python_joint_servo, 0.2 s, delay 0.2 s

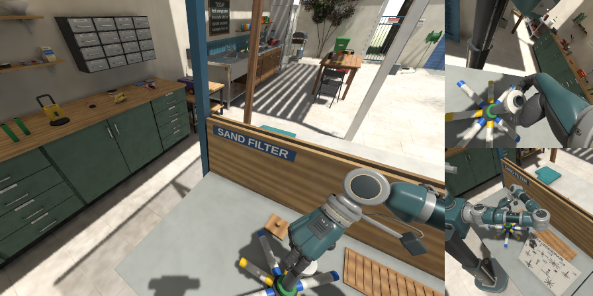R joints 82 93 -89 131 121 -73 -77, 276 -233 302, -1 0 -100, -32 95 0, 55, tips 15 10 124, 24 81 125, 6 81 125, -10 43 56, -22 42 51. Torso joints 893. Base. Camera 138 -18 768, 79 -11 -61, -14 -99 0
arm.servo_j([1.423, 1.620, -1.557, 2.292, 2.119, -1.282, -1.340])
arm.gripper.move(0.055)
arm.move_thumb(0.015, 0.010, 0.124)
arm.move_index(0.024, 0.081, 0.125)
arm.move_middle(0.006, 0.081, 0.125)
arm.move_ring(-0.010, 0.043, 0.056)
arm.move_little(-0.022, 0.042, 0.051)
torso.move(0.893)
base.move(0.000, 0.000, 0.000)

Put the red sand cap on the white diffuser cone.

arm.servo_j([1.449, 1.623, -1.483, 2.234, 2.108, -1.199, -1.061])
arm.gripper.move(0.068)
arm.move_thumb(0.015, 0.005, 0.124)
arm.move_index(0.024, 0.088, 0.125)
arm.move_middle(0.006, 0.089, 0.125)
arm.move_ring(-0.010, 0.041, 0.062)
arm.move_little(-0.022, 0.041, 0.055)
